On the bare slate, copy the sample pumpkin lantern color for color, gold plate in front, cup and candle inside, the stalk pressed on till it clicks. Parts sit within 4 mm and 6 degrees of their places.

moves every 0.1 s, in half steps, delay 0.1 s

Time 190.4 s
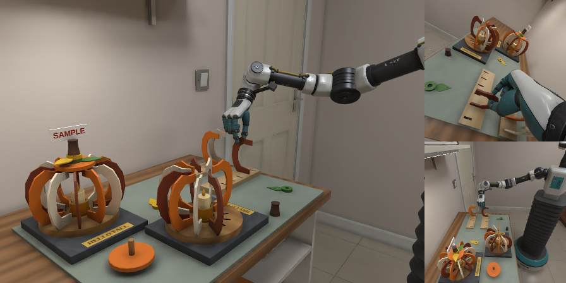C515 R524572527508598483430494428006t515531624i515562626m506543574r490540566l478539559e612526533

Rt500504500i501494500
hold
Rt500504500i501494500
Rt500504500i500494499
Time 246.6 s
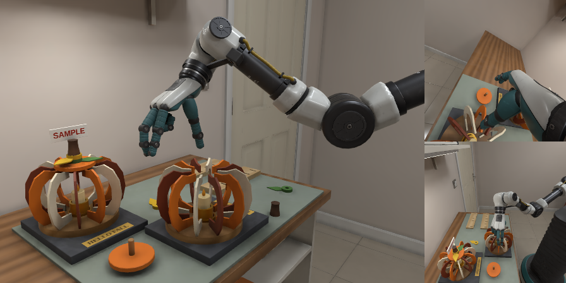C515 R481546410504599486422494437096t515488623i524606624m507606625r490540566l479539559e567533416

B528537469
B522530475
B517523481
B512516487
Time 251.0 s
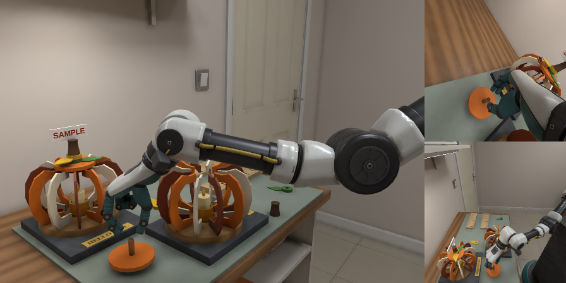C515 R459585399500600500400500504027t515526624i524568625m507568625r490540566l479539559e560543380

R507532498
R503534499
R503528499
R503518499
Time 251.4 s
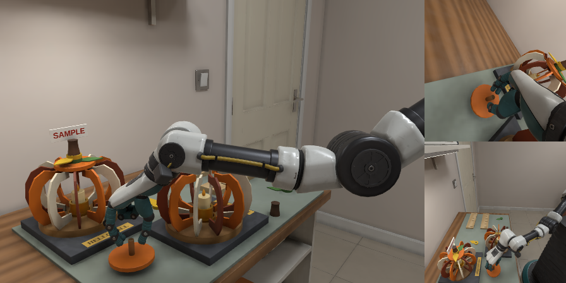C515 R460592400500600500400500504027t515526624i524568625m507568625r490540566l479539559e561544381

R501506496
hold
hold
Rt500504500i500495500m500495500
hold
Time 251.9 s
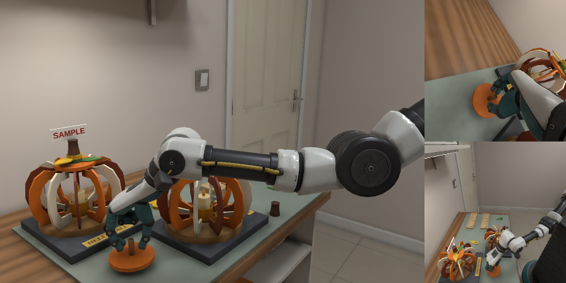C515 R460594400500600500400500504027t515526624i524568625m507568625r490540566l479539559e561544381

Rt500504500i500495500m500495500
Rt500503500i500495500m500495500
Rt500503500i500495500m500495500
Rt500503500i500495500m500495500
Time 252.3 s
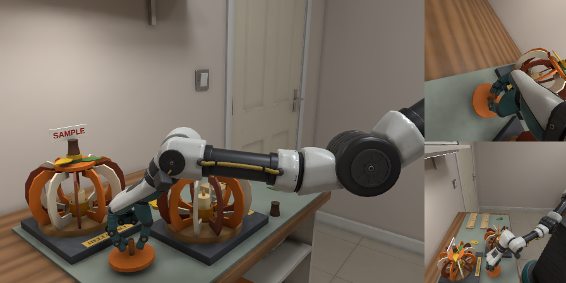C515 R460594400500600500400500504017t515530624i524562625m507562625r490540566l479539559e561544381

Rt500503500i500495500m500495500
Rt500504500i500495500m500495500
Ri500494500m500495500
Rt500504500i500494500m500495500
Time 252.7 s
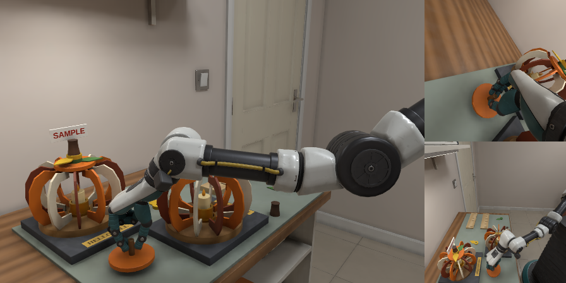C515 R460594400500600500400500504008t515534624i524556626m507556625r490540566l479539559e561544381

Rt500503499i499498499m500499499
R503498499t500507498i499497498m499497498r500500497l500500498
R503498499t501509497i498497497m499497497l501500497
R503492499t501508497i500500498m500498498r500500497
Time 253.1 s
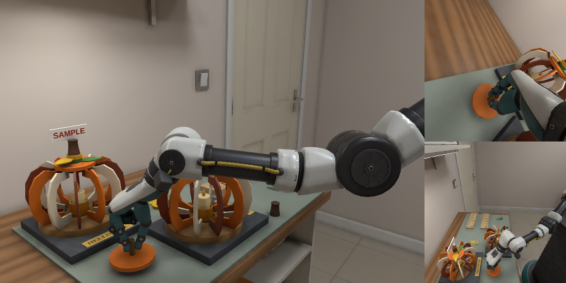C515 R460594400500600500400500504005t515534624i524552626m506554625r490540566l479539559e561544381

R503482499t501506498m500499499r500500497l501501497
R503466499t501504499r500500497
R503454499i499497499m500497499l500500498
R503436503500496500500r500501498l500500498
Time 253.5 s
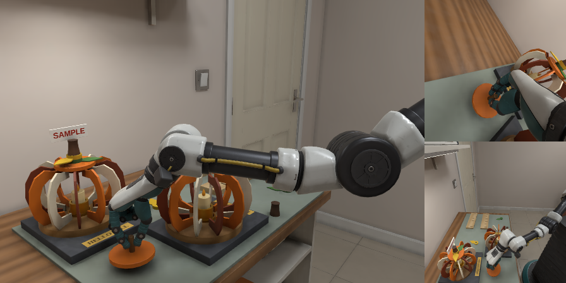C515 R460591400500600500400500504004t516536624i524555625m506555625r490540562l479540555e561544381

R505422510500490500500
R509406516500486500500t500505499r500501498
R515396520500482500500r500501498l500501499
R520388522500480500500t500506498i499497499l500501499
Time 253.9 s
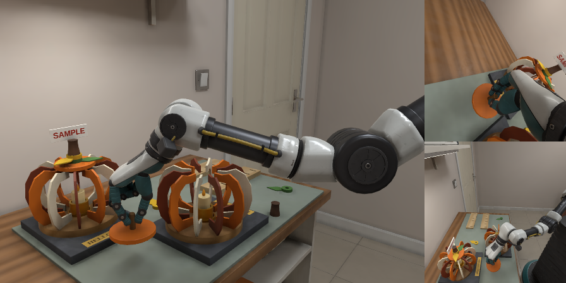C515 R461578402500600500400500499004t516535624i524554625m506555625r490541559l479540554e560543382

R527390526500478500500t500507498i499496499m500497499l500501499
R537398534500478500500r499501498l500501499
R549412544500478500500t500506498l500501499
R564430555501476498500m499496498
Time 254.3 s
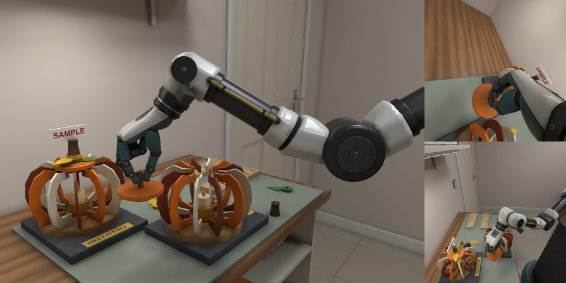C515 R466558407499600500401499485004t516536624i524554625m507555625r490542558l478541552e559540389

R575448565501476498500
R585468568499476497500
R587484569498476499500
R581500561498478499500
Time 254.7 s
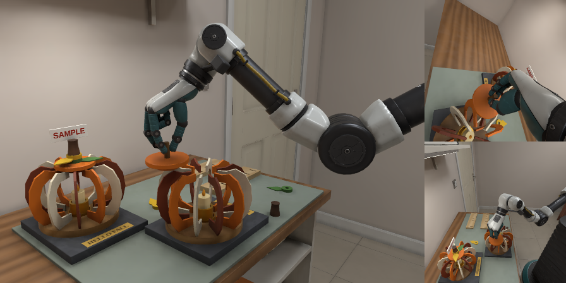C515 R479548419499600501405500470004t516536624i524554625m506554625r490542557l478542552e563541402

R569512551499480497500
R554520535499484497500
R540522524501488498500
R527520513500492500500
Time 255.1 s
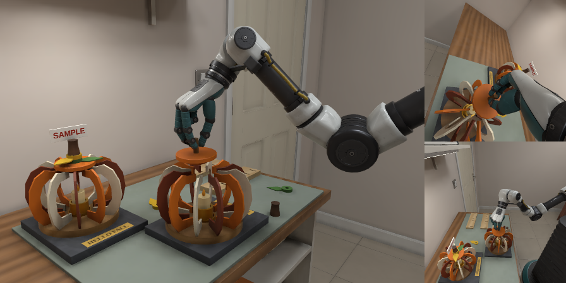C515 R492549429500600500410500457004t515536624i524554625m506554625r490542557l478542552e573545417

R516512508
R509506503
hold
hold
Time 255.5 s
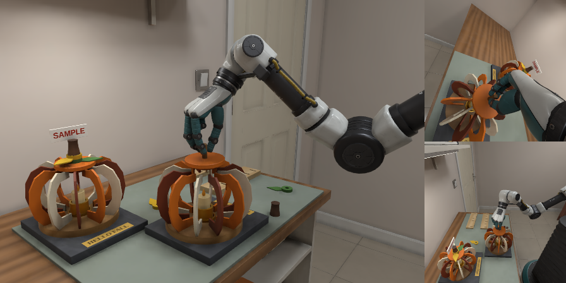C515 R496553432500600500411500454004t515536624i524554625m506554625r490542557l478542552e578547421

hold
R499498496
R499500496
R499502496
R499502496
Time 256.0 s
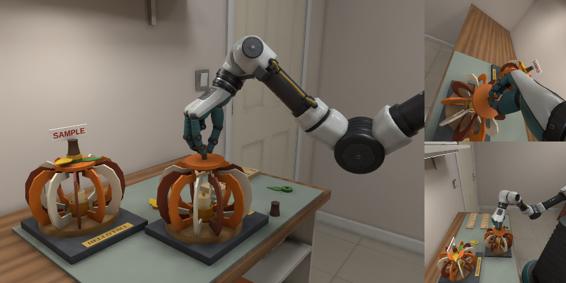C515 R496553432500600500411500454004t515536624i524554625m506554625r490542557l478542552e578547420

R499502496
R501502496
R503506497
R503510499
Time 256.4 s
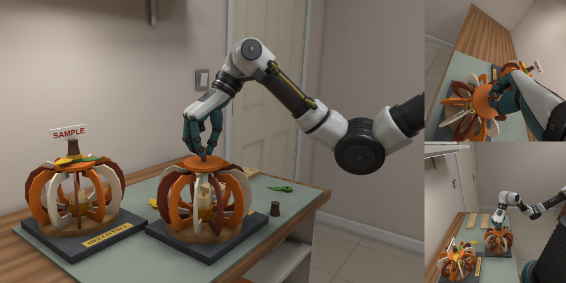C515 R495555431500600500411500454004t515536624i524554625m506554625r490542557l478542552e578548420

R503510499
R501510498
R501504496
Rt499506498i499496498m500498499r500501499l500500499
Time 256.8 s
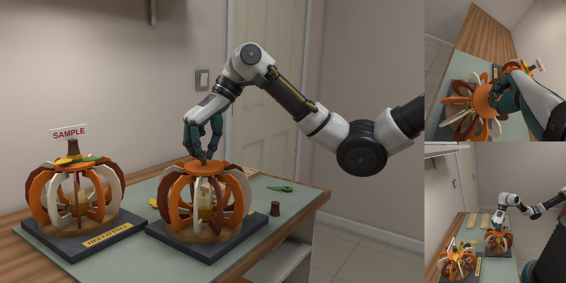C515 R495557432500600500411500454004t515535624i524554625m506554625r490542557l478542552e579549420

hold
hold
hold
hold
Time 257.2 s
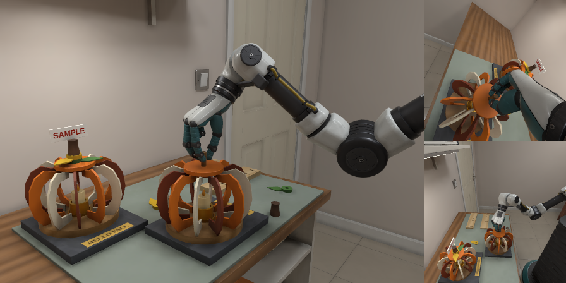C515 R495557431500600500411500454004t515535624i524553625m506554625r490543556l478542551e579549419

Ri499497499
Rt500503499i500499499m500499499
Rt500499500i500501500m500501500
Rt500497500i500502500m500502500
Rt500496500i500504500m500504500
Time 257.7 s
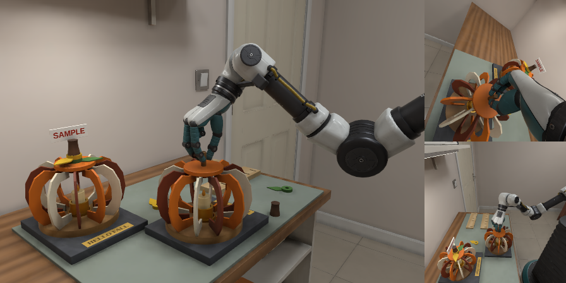C515 R495557431500600500411500454005t515534624i524554625m506555625r490543556l478542551e579549419

Rt500490500i501513500m500513500r500499502l501499502
Rt500492500i500513500r500499504l500499503
Rt500495501i500509501m500508501r501497505l500499503
Rr500499506l501498505
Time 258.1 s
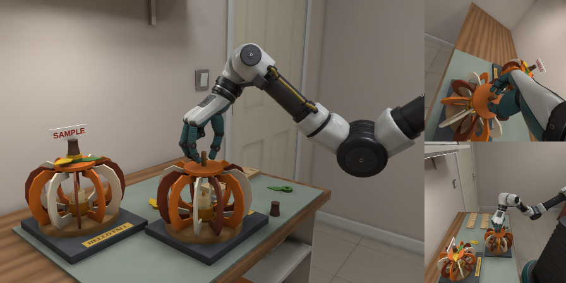C515 R495557431500600500411500454026t515526624i524566625m506567625r490542558l478541553e579549419

R503494499l501499503
R503488499r500500504l500500503
R501476496l500500502
R501464496r500500502
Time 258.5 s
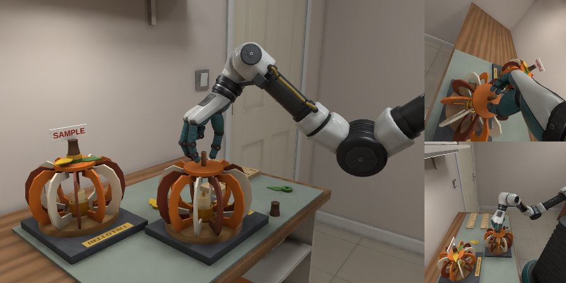C515 R496556432500600500411500454027t515525625i524568626m506568626r490540564l478540557e579549420

R501464496
R503472499r500500501l501500501
R501482496
R503490497
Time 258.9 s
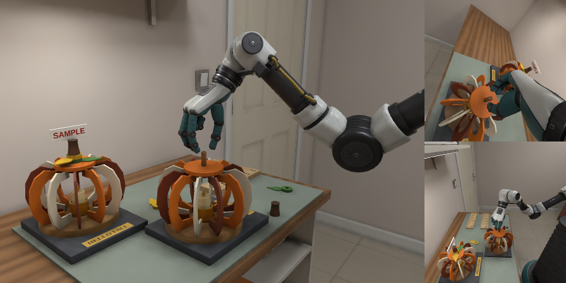C515 R495551432500600500411500454027t515525625i524568626m506568626r490540566l479540558e577546420

Rl500499501
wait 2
Ri500501500
Rt500495500i499507501m500496497
Rt500484502i497520502m499482484
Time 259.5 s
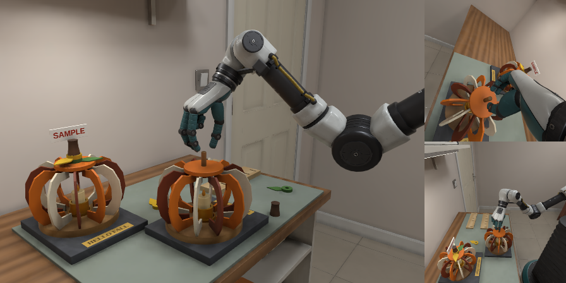C515 R496550431500600500411500454028t515525625i524568626m506568626r490540566l479539560e577546420

Rt500471500i497530500m500476466
Rt501468498i494529497m501481456
Rt501477497i494519496m501492469
Rt500488497i495509497m501500483
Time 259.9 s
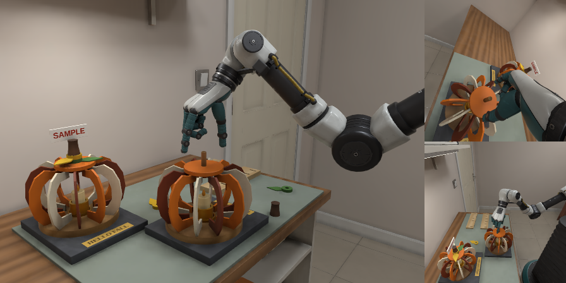C515 R496550431500600500411500454061t515495625i519600626m506543585r490540566l479539560e577546420

Rm500501493
Rm500501496
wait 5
R501496498t500502501i499498501
R501494504500498500500t500518502i499482502
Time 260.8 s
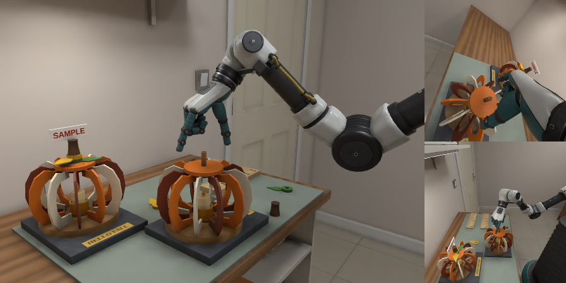C515 R496550431500600500411500454072t515488623i515606624m506544574r490540566l479539560e577546420

R503490511i500482502
R508486528500494500500t500513500
R513486544500492500500t500508499i500491499
R526494561500488500500t500511500i500490500
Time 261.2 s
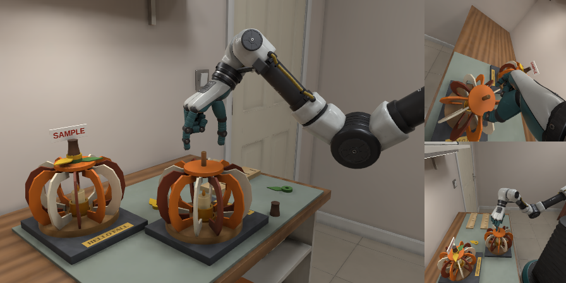C515 R496550434500600500412500452046t515505625i515588626m506544574r490540566l479539560e577544423

R538506574500486500500t500506500i500495500m500500499r500500499l500500499
R553520581500482500500t500505500i500496500m500499500r499500500l501500500
R564530587498480499500t500503500i500498500m500500501r500500501
R572540587499480497500m500500501r500500501l500500501
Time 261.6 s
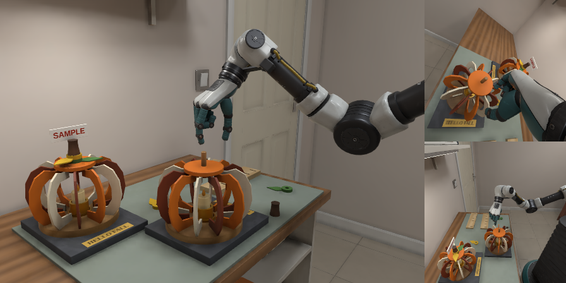C515 R502551448500600500417500444034t515513624i515580625m506544574r490540566l479539559e584540434

R575546584499480497500t500501500i500497500m500501500
R574554580500480500500t501506499i501492499m500500497r500500497l500501498
R574560575500482500500t500502500i500497500m500500499r500500499l500500499
R575564572500484500500t501500500i500502500
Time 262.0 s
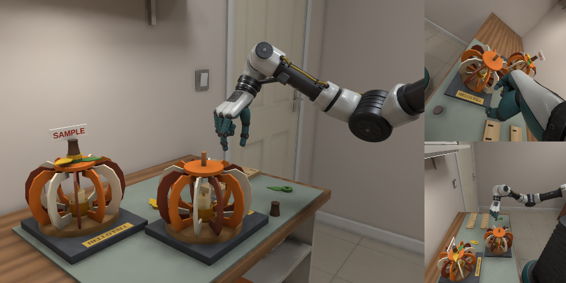C515 R516560465501600499425501433029t515516624i515576625m506544574r490540566l478539560e597536446

R578566568500484500500t500498500m500500502r500500501l500500501
R581566565500484500500m500500501r500500501
R585564562500484500500
R586560558500486500500
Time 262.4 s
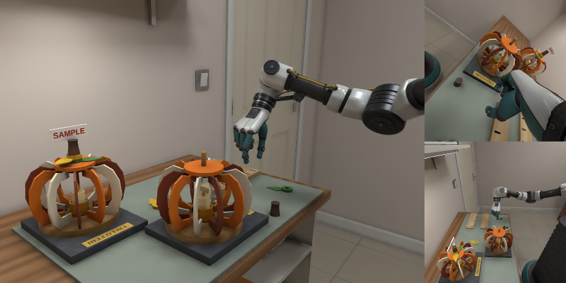C515 R531574478501600499433500426029t515516624i515578625m506544574r490540566l478539559e607533451

R589560555502486501500
R586554546502488501500
R576546538502490501500
R564536530500492500500
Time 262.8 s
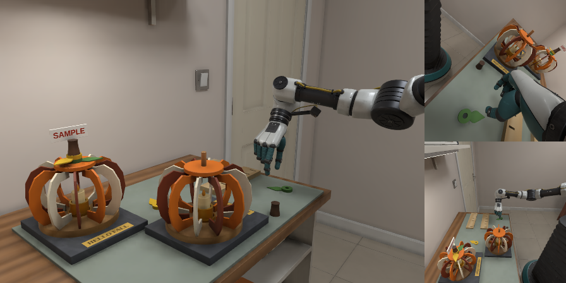C515 R547586490500600500440500420030t515516624i515578625m506544574r490540566l478539559e613531453

R550528521500494500500
R534516511
R524510504
R513502500502498501500
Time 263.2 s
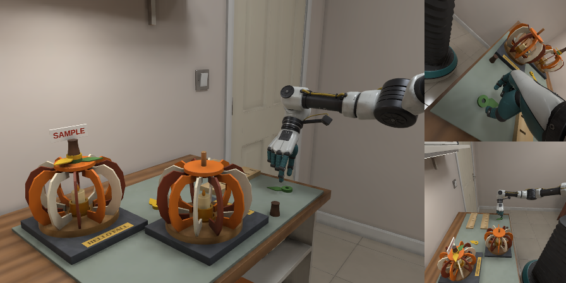C515 R557593495500600499444499417030t515516624i515578625m506544574r490540566l478539559e614530454

hold
hold
hold
hold
hold
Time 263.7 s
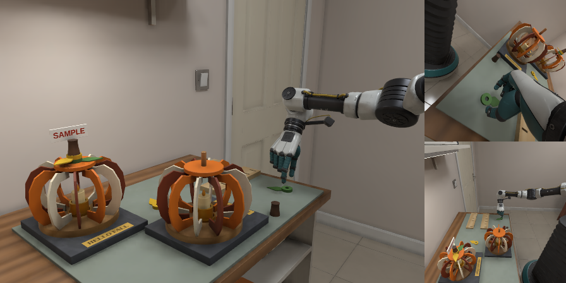C515 R559593495500600500444500417030t515516624i515578625m506544574r490540566l478539559e615530454

R501496492
hold
hold
hold
R502506494501498498500
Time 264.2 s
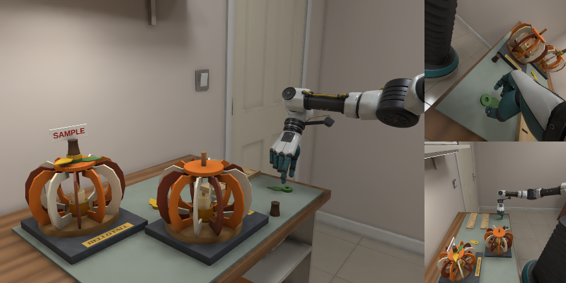C515 R559593495500600500444500417030t515516624i515578625m506544574r490540566l478539559e615530454

R502520494
R500532494
R501536496
R502528494
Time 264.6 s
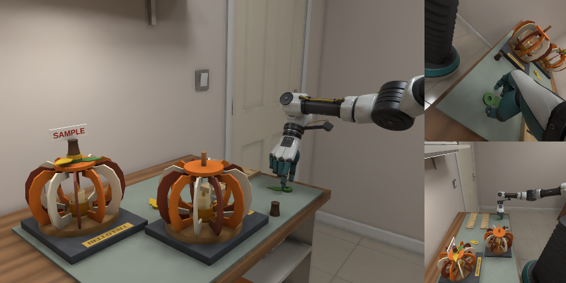C515 R559598495500600500445500416030t515516624i515578625m506544574r490540566l478539559e612531453

R502518494
R502506494
hold
hold
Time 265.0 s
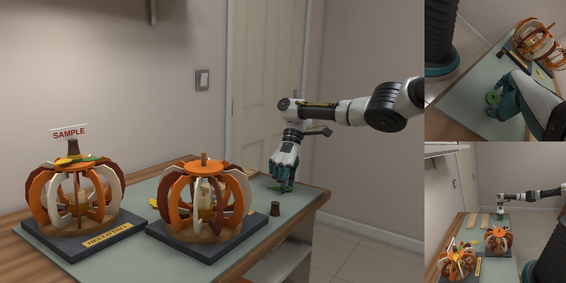C515 R558602495500600500445500416029t515516624i515578625m506544574r490540566l478539559e607532451

Rt500505500i500496500
hold
hold
R504500495t500504500i500496500
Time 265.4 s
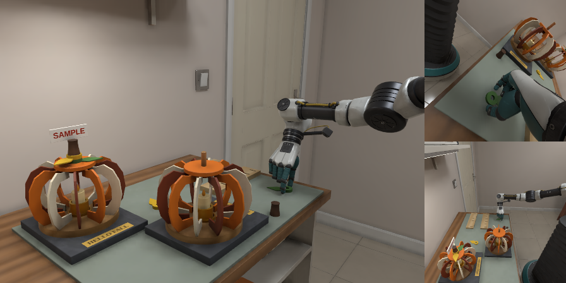C515 R558602495500600500445500416025t515520624i515577625m506544574r490540566l478539559e607532451

Ri500496500
Rt500503500i500495500
Rt500503500i500501500
Rt500503500
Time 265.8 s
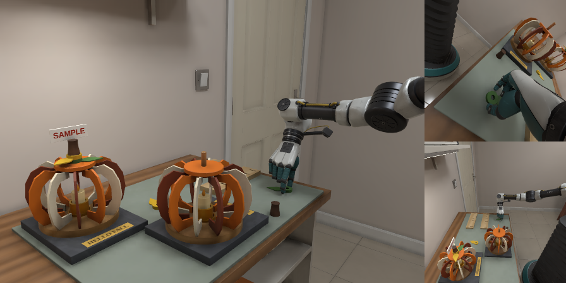C515 R558602494500600499445499416022t515523624i515576625m506544574r490540566l478539559e607532451

Rt500503500
Rt500503500
Rt500503500
Rt500503500
Ri500497500
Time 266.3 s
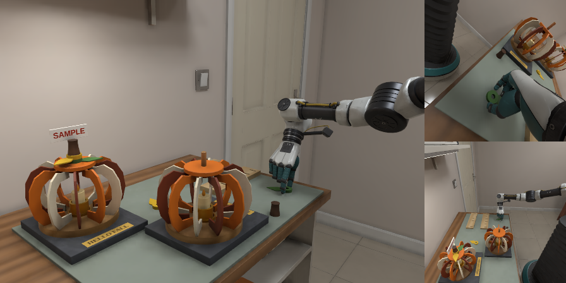C515 R559602495500600500445500416020t515526624i515577625m506544574r490540566l478539559e608532451

Rt500505499i501493500m500500497r500500497l501500498
hold
R503494497t500505499i501493499m500500497r500500497l501500497
R503486499i500493499m500500497r500500497
